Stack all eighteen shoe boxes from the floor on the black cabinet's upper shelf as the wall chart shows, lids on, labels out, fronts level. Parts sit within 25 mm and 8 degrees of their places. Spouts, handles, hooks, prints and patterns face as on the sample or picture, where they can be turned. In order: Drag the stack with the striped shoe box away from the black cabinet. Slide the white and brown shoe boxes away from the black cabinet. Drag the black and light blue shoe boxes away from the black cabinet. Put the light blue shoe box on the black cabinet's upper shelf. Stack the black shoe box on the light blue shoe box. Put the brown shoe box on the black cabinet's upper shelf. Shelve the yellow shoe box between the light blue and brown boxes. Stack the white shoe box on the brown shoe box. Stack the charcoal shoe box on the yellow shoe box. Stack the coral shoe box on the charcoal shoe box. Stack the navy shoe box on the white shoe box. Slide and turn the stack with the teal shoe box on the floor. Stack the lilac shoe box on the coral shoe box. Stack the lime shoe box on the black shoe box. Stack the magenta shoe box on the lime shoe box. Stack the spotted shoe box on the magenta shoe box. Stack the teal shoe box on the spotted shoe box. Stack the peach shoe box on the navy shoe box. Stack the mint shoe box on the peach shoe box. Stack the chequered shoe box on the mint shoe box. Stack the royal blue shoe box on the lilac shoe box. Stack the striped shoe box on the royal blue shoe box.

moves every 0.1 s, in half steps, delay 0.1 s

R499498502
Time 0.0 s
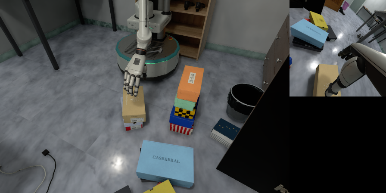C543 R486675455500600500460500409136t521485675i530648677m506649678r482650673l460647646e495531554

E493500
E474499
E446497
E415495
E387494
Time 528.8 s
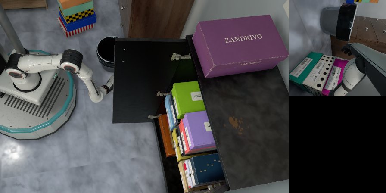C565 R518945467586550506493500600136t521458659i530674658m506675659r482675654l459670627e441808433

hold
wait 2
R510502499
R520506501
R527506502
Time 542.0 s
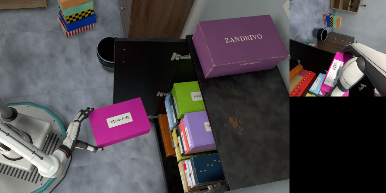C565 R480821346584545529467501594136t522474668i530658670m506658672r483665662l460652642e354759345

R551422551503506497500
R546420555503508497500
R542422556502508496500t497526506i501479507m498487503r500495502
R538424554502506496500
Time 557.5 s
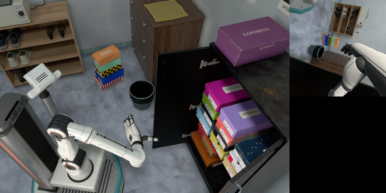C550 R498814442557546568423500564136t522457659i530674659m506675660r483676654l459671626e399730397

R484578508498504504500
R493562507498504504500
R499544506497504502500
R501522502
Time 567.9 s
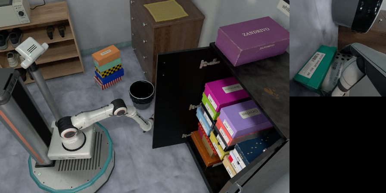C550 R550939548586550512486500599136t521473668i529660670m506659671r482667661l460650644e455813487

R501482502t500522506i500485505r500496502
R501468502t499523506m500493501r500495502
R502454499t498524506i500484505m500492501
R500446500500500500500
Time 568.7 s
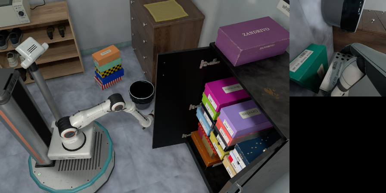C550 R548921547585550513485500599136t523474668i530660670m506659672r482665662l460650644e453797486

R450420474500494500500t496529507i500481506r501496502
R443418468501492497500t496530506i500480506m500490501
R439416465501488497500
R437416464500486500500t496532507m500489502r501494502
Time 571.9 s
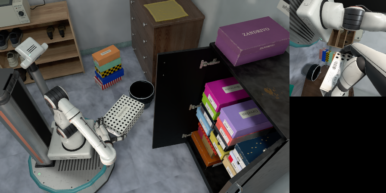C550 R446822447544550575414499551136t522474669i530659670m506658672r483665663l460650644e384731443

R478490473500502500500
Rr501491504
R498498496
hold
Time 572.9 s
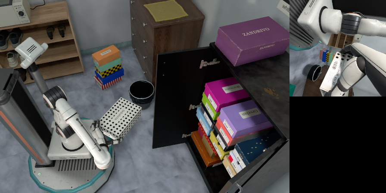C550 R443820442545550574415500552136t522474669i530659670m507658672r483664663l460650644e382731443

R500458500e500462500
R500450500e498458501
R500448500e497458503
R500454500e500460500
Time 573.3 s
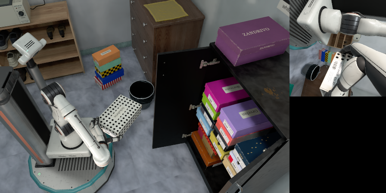C550 R443811442545551574415500552136t522474669i530659670m507658672r483664663l460650644e382723444

R498460501e501460497
R498460501t495532506m499490501r501490504e501460497
R500458500e501460497
R500460500e503460497
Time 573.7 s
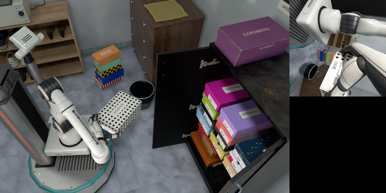C550 R443802442545551574415500552136t522474669i530659670m506658672r483664663l460650644e381714444

R500460500e503458497
R500458500e502458499
R500456500502500499500e502458499
R500458500e502460499
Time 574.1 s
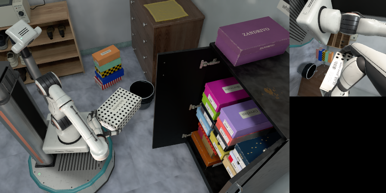C550 R443793442545550574415500552136t522475669i530659670m506658672r483664663l460650644e381705444

R500460500e500460500
R500460500e502460499
R498460501e500460500
R498464501e501460497
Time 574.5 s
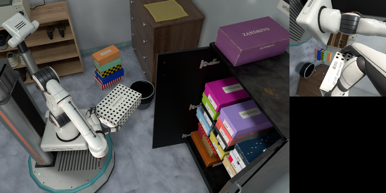C550 R443784442545550574415500552136t522475669i530659670m506658672r483664663l460650644e381696444

R500472500e506460493
R499484498e506474493
R500494500
hold
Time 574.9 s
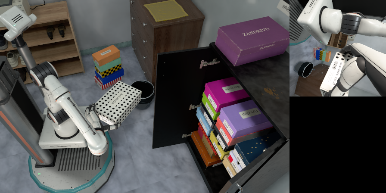C550 R443778442545550574415500552136t522475669i530659670m506658672r483664663l460650644e382688443

hold
hold
B501499499
B506496490
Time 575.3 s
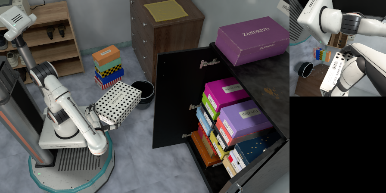C550 R443778442545550574415500552136t522475669i530659670m506658672r483664663l460650644e382688443

B516489475
B527482458
B535476445
B539473437
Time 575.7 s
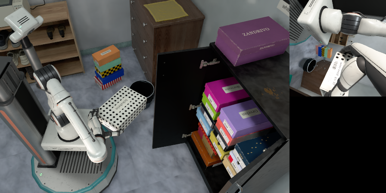C550 R450778429552550569420500560136t522475669i530659670m506658672r483664663l460650644e388688437

B539472436
B536474440
B530479449
Rt494531506r502489504 B521486464
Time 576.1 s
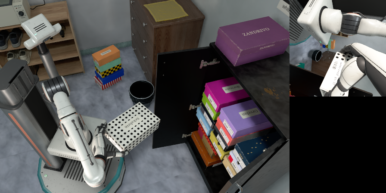C550 R460778400563550559432500573136t522475669i530659670m506658672r483664663l460650644e401688420

B510493482
hold
hold
hold
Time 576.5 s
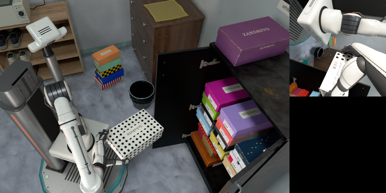C550 R462778393566550556436500577136t522475669i530659670m506658672r483664663l460650644e405688413

hold
R515492508501502499500
R533486516501504499500
R552478526500508497500
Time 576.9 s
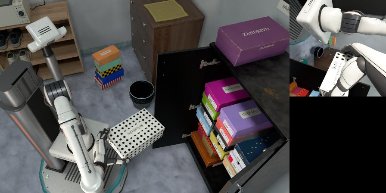C550 R464777394567550555437500577136t522475669i530659670m506658672r483664663l460650644e405688414

R566472532500510497500
R577464541501512499500
R582458547503512497500
R582456553503512495500
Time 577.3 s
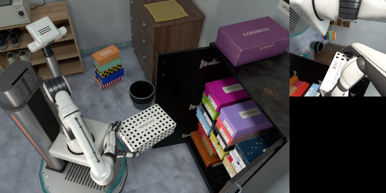C550 R480771402571550550443500582136t522475669i530659670m506658672r483664663l460650644e403688419

R580456554503514495500
R579454558503514495500
R574454560503514495500
R574452562503514495500
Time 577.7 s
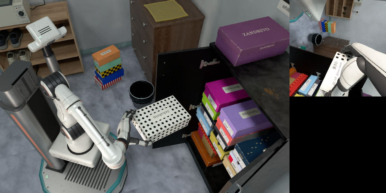C550 R497761414576549543451500587136t522475669i530659670m506658672r483664663l460650644e399688425

R571450562503514495500
R567450566505514493500
R564448569505516493500
R556450566502516493500
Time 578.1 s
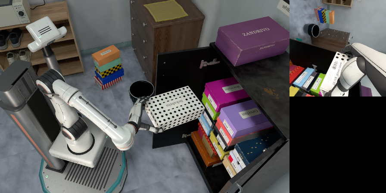C550 R513751427581547534461500592136t522475669i530659670m506658672r483664663l460650644e394688429

R548452559502514493500
R533462546503510495500
R521470532503506495500
R509482516
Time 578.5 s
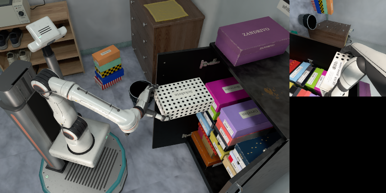C550 R523743439585545526471500596136t522475669i530659670m506658672r483664663l460650644e387688430

hold
hold
hold
hold
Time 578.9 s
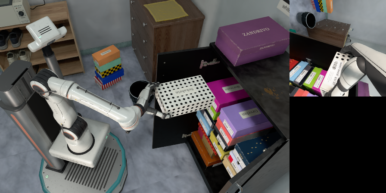C550 R524741440586544526471500596136t522475669i530659670m506658672r483664663l460650644e386689430

R500498500501500499500
R503498500
R510498502
R521496505
R529496509t493531506i501480506r501489505
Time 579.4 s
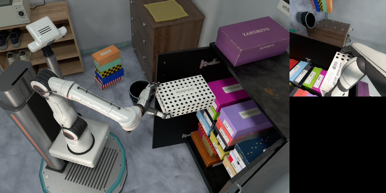C550 R525741440586544526471500596136t522475669i530659670m506658672r483664663l460650644e388688430

R539498511
R547500514
R554502516
R560504519500498497500r501487505
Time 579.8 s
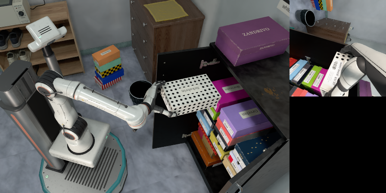C550 R533741443586544526471500596136t522475669i530659670m506658672r483664663l460650644e394688427

R563506519
R564506518
R563504519
R561504518
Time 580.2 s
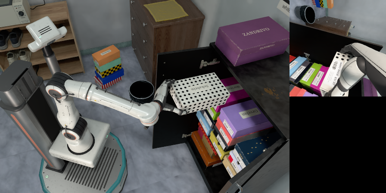C550 R547743447585545527470500595136t522475669i530659670m506658672r483664663l460650644e407688423

R563506519
R564506518
R561506518
R558504518
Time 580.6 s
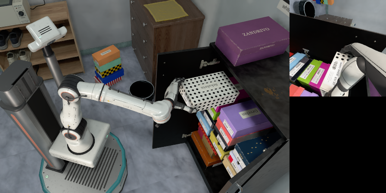C550 R562745452585545527470500595136t522475669i530659670m506658672r483664663l460650644e420690421

R556502517
R553502514
R546502513
R543502512
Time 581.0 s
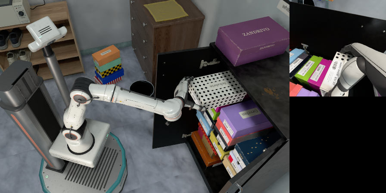C550 R574746455585545527470500595136t522475669i530659670m506658672r483664663l460650644e431693421

R536502511
R529502509
R519502507
R512502505
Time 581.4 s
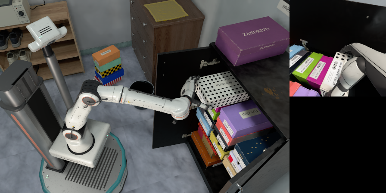C550 R583748458586544527470500595136t522475669i530659670m506658672r483664663l460650644e439697421

R507500502
hold
hold
hold
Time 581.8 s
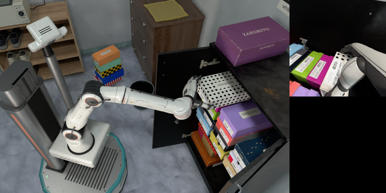C550 R585748459586544527470500595136t522475669i530659670m506658672r483664663l460650644e441698421

hold
hold
R495498497
hold
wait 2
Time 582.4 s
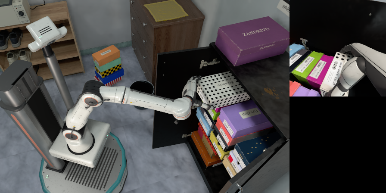C550 R585749459586544527470500595136t522475669i530659670m506658672r483664663l460650644e441698421

hold
R497502500
R497506500
R499508499
R499508499
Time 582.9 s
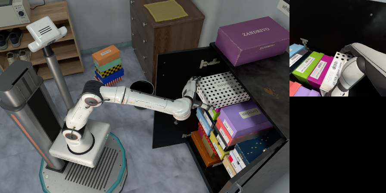C550 R585750459586544527470500595136t522475669i530659670m506658672r483664663l460650644e441698421

R499508499
R497508500
R497510500
R499498499
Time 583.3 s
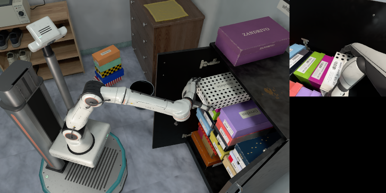C550 R585752459586543527470500595136t521474669i530659670m506658672r483664663l460650644e441698421

R499494499t495530506
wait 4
Rt496529507i501481506r500490504
Rt498514504i501491503m500495501r500494503l500501500
Rt500501500i500501500m500501500r500500501
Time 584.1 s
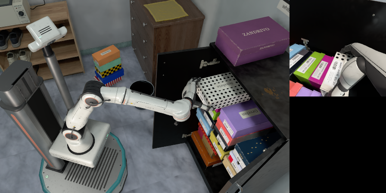C550 R585752459586543527470500595136t521474668i530659670m506658672r483664663l460650644e441698421

Rt499500499i500501499m500501499r500501499
Rt501499499i500501499m500501498r500501499l500502499
Rt500499499i500501499m500501498r500501498l500503498
Rt500498499i500502498m500503498r500502497l500503498
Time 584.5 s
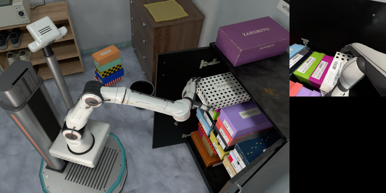C550 R585752459586543527470500595136t522472667i530662669m506661670r483667662l460651643e441698421

R497498500501500501500t500490495i500508492m500508493r500504495l501507494
Rt501486488i500514487m500514488r500509491l498520483
Rt499491492i500510491m500510491r500508493
Rt498497496i500504497m500505496r500504498
